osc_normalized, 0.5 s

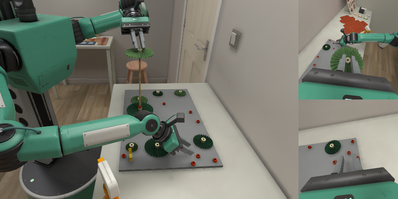R 825 -158 65, 69 32 -64, 42 -91 0, 28. L 571 2 365, 43 -63 -65, -82 -57 0, 17. Base. Camera 829 -668 591, -25 80 -55, 95 32 2

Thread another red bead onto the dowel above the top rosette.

[0.122, 0.054, -0.108, 0.000, 0.000, 0.000, 0.49, 0.001, 0.002, -0.128, 0.000, 0.000, 0.000, 0.72, 0.000, 0.000, 0.000]
